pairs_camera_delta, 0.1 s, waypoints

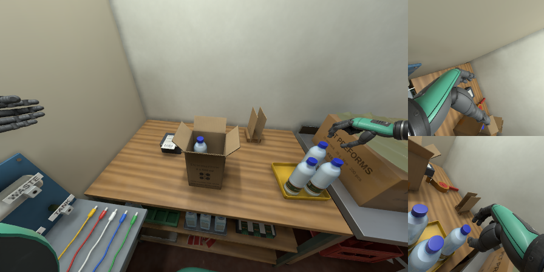R 530 14 536, -18 54 82, -49 -77 40, 37, tips 15 21 124, 24 73 126, 6 73 125, -10 40 66, -21 39 60. L -429 -80 324, 76 -36 54, 60 9 -79, 96, tips 15 12 123, 21 -106 124, 4 -106 125, -13 -107 122, -28 -104 102. Base. Head 8 38. Camera 605, 0 -78 -63

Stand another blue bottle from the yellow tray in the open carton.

R: position x=-1 y=+0 z=+2 rotation rx=+0.0 ry=+0.1 rz=+0.0 grip=+3 thumb thumb_x=+0 thumb_y=-3 thumb_z=+0 index index_x=+0 index_y=+2 index_z=+0 middle middle_x=+0 middle_y=+3 middle_z=+0 ring ring_x=+0 ring_y=+0 ring_z=+0 little little_x=+0 little_y=+0 little_z=+0 | L: position x=+0 y=-1 z=+0 rotation rx=+0.0 ry=-0.1 rz=+0.0 | base forward=+0 left=+0 turn_left=+0.0 | head pan=-0.5 tilt=+0.2
